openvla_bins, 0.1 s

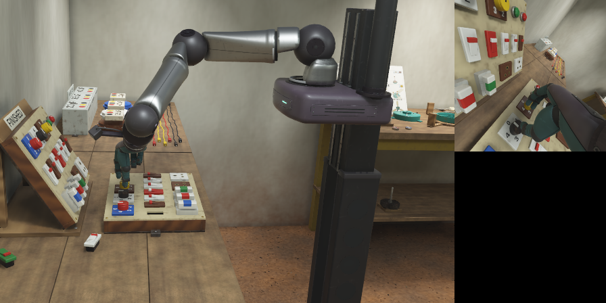R -278 71 1339, -12 91 39, -35 -41 84, 35, tips 15 22 124, 23 72 125, 7 72 125, -10 41 66, -22 39 60. Base. Camera 559, 6 -96 -28

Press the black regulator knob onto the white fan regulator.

128 131 129 128 128 128 92 128 128 128 128 128 128 128 128 128 128 128 128 128 128 128 128 128 128
